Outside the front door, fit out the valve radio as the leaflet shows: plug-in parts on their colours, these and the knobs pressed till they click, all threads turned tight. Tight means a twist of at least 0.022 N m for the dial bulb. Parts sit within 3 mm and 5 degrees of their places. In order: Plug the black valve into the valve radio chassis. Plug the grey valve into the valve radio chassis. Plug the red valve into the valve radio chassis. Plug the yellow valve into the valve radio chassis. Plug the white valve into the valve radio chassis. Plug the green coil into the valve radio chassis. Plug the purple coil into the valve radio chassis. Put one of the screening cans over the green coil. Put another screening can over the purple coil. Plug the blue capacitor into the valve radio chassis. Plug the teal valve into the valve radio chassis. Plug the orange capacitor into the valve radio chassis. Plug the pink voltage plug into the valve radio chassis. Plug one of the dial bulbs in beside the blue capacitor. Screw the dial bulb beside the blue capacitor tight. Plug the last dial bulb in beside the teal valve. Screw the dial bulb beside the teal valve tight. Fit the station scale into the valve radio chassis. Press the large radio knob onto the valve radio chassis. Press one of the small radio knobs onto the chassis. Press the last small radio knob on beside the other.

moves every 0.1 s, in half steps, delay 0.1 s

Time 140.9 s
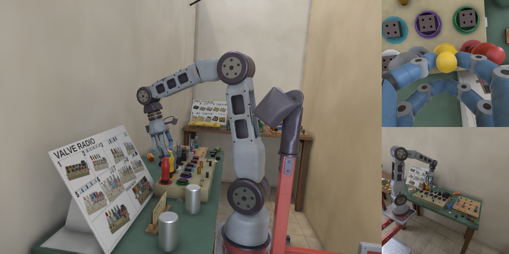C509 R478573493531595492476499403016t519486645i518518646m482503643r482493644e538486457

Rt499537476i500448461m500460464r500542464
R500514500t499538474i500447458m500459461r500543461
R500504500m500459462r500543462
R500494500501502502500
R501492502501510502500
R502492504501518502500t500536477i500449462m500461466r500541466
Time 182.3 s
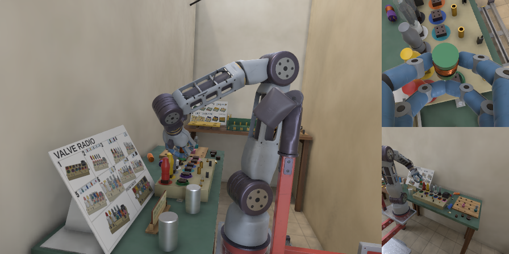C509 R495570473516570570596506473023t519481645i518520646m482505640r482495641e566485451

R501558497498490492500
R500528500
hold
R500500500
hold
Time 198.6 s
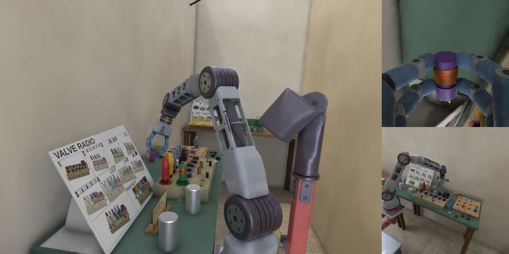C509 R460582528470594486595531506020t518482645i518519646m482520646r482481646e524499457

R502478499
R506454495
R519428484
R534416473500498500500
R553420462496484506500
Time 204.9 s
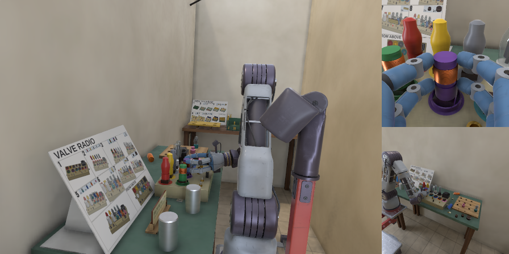C509 R502584496402513488487499599025t518480646i518522646m482523646r482478646e557495456

R521490501t500496500i500504500m500504500r500497500
R539482504t500498500i500502500m500502500r500499500
R549476501502496499500t500495500i500504500m500504500r500496500
R546476494503490496500t500492501i500507500m500507500r500492500
R533476471508476494500t500489501i500511500m500510500r500489500
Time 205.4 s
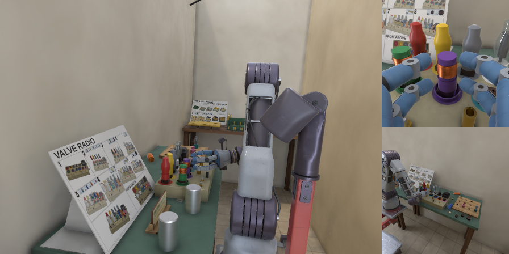C509 R511579496402514485485498599037t518474645i518526646m482527646r482474646e560494453

R517478446514460491500t500491501i500509501r500491501
R504478428519446489500
R497480418523436487500
R494480417526432485500
R493482419527430487500
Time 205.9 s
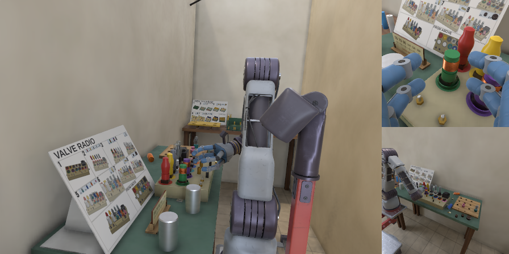C509 R513575477420529447442486580054t518465646i518535647m482535646r482465647e554490444

R492482422527430492500
R489484425528430494500
R486486427529432495500
R483488426529432495500
R483492426530432497500
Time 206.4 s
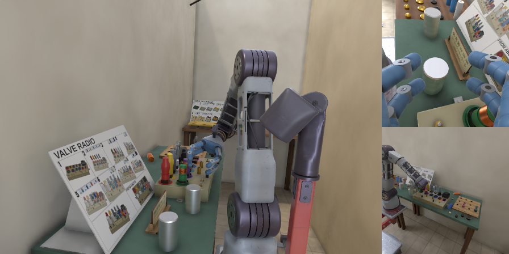C509 R512571457465550421407477527054t518465646i518535647m482535646r482465647e547486430

R481492427529432502500
R478494429530434503500
R476496430529434504500
R475500428529434506500
R472502427528434509500
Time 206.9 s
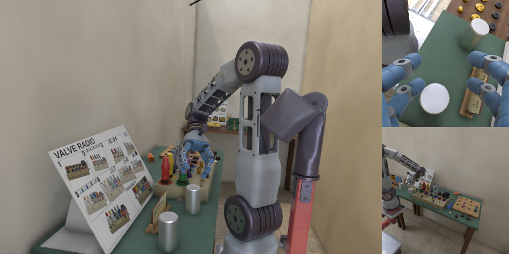C509 R507571439509571430410476463054t518465646i518535647m482535646r482465647e549485413

R470502426527434511500
R468504427528434513500
R467506425526436514500
R467508425525438515500
R464512424524438518500
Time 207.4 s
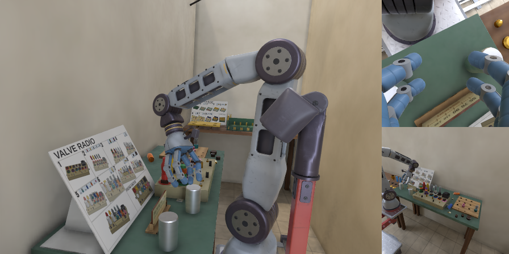C509 R500573421533587464450484415054t518465646i518535647m482535646r482465647e560485406

R463514420523438520500
R461518417520440519500
R463524416518442520500
R470530432515452517500
R480534452509464515500
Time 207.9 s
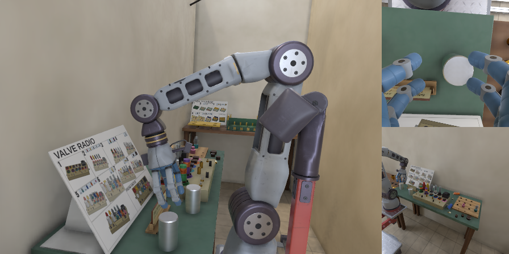C509 R491578402528596498501498400054t518465646i518535647m482535646r482465647e562485412

R488526475504480509500
R496512491
hold
hold
R503520501500500500500
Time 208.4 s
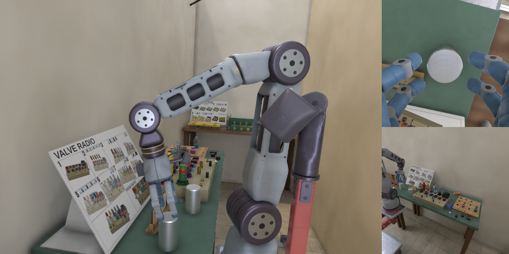C509 R490582399524597502510500401054t518465646i518535647m482535646r482465647e560485413

R504540503
R503548501
R500540500t500502500i500498500m500499500r500502500
R500526500t500505500i500495500m500495500r500505500
R500512500t500508500i500491500m500492500r500509500
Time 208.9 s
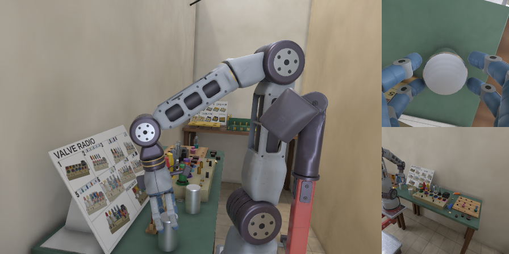C509 R490591399524597503511500401051t518467646i518534647m482534646r482466647e556485412

Ri500495500m500490500r500505500
R500500500t500505500i500495500m500496500r500506500
Rt500502500i500499500m500496500r500505500
Rt500506499i500490498m500492499r500510498
Rt500512496i500481494m500482495r500518494
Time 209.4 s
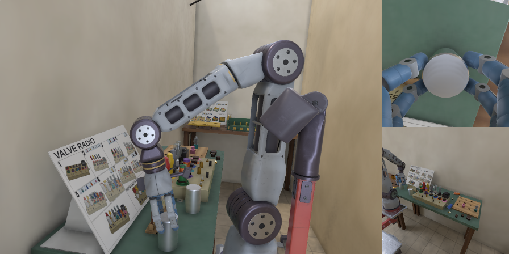C509 R490591399524597503510500401039t518473647i518528647m482527647r482473647e556485412

Rt500518494i500473490m500475491r500525490
Ri500475491r500524491
hold
hold
R500480500
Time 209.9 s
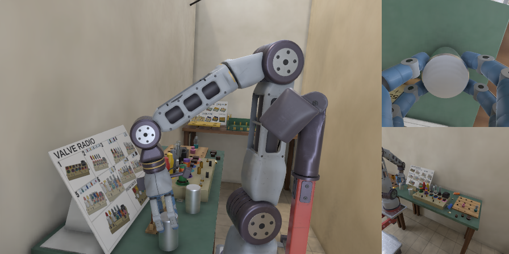C509 R490591399524597503510500401035t519474646i518526646m482525646r482475646e556485412

R499460503
R501446515500504500500
R503442534500508500500
R506440564500512500500
R507440590500516500500
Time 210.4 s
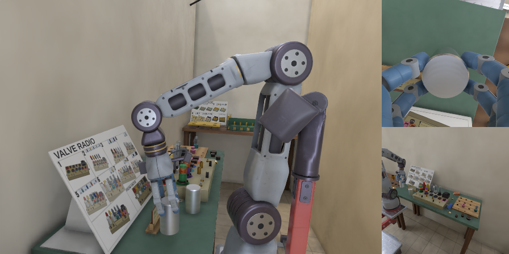C509 R491579406524597501506500400035t519474646i518526646m482525646r482475646e564486412

R509446608502520499500
R511450614502522499500
R510454617502522499500
R510454617502522499500
R509454617502524499500
